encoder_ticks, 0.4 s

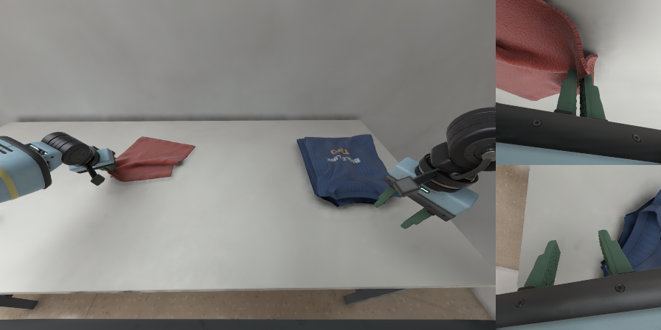R joints 118 74 -86 128 -86 94 -69, 387 -333 964, 0 1 -100, 84 53 0, 50. L joints 106 61 -96 74 66 -51 48, 639 529 843, 47 20 -86, -40 92 0, 6. Torso joints 411. Base. Head 0 46. Camera 192 0 1318, 70 0 -72, 0 -100 0
3391,2893,1066,3502,1070,3115,1267,50,3254,2741,956,2893,2800,1465,2596,6,411,0,0,2048,2049,2568

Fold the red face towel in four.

3392,2893,1067,3502,1070,3115,1268,50,3253,2735,958,2909,2785,1455,2620,7,411,0,9,2048,2049,2569
